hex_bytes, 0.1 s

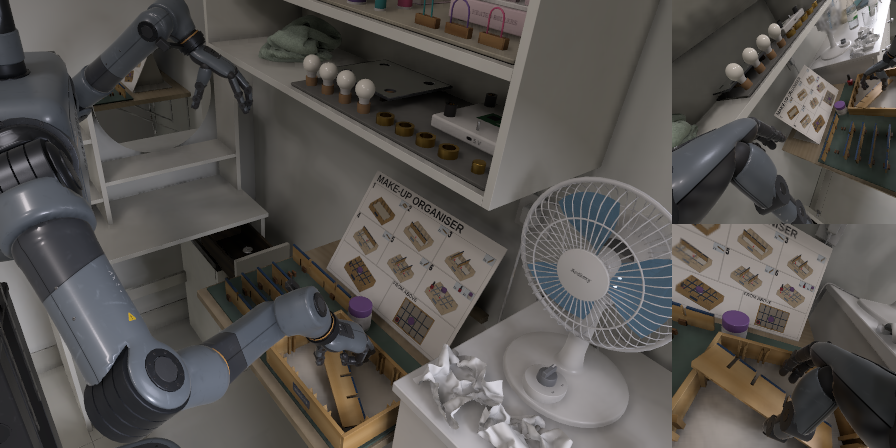R 53 808 772, -11 98 18, 96 5 28, 60, tips 17 8 124, 27 85 125, 6 85 125, -13 40 67. L -245 455 1214, 0 100 0, -100 0 0, 96, tips 17 13 122, 29 -106 123, 6 -107 125, -18 -107 121. Base. Camera 1669, 3 54 84, 100 -6 0

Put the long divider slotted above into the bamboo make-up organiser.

7F67FF83A8008008005DE800800800800800800800800800800800800800800800800800800000800800800800800800800800800800800800800800800
